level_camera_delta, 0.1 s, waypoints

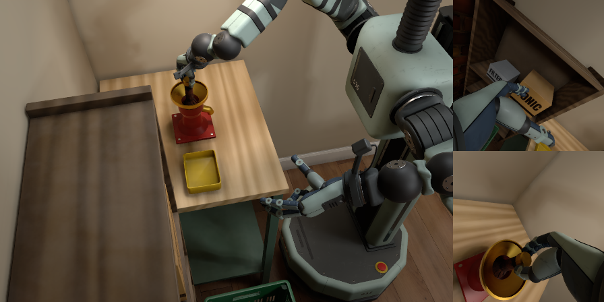R -129 828 918, -1 100 0, -53 0 85, 25, tips 12 21 105, 20 57 105, 6 59 105, -8 34 56. L 89 636 430, -71 22 67, 58 -35 73, 81, tips 13 11 103, 20 -89 104, 5 -89 105, -9 -33 56. Base. Camera 1833, -1 78 62, 100 2 0

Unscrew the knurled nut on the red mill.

R500500501500489500499t501503500i500499500m500499500r500500499 L500499501500500500500t500500500i500500500m500500500r500500500 B500500500
